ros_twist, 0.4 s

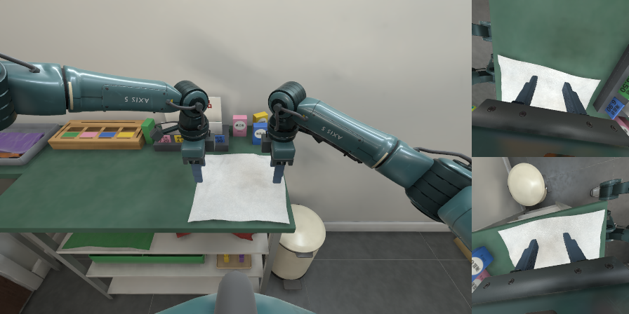R 521 -108 61, 1 -1 -100, -100 1 -1, 50. L 524 97 61, 0 1 -100, 100 -1 0, 50. Base. Head 0 42. Camera 113 0 478, 74 0 -67, 0 -100 0

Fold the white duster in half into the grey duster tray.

right_twist: {linear: {x: 0.001, y: -0.019, z: -0.074}, angular: {x: 0.00, y: 0.00, z: 0.00}}
right_gripper: {position: 0.050}
left_twist: {linear: {x: 0.006, y: -0.019, z: -0.073}, angular: {x: 0.00, y: -0.02, z: -0.02}}
left_gripper: {position: 0.050}
cmd_vel: {linear: {x: 0.000, y: 0.000}, angular: {z: 0.000}}
head: {pan: 0.00, tilt: 0.00}
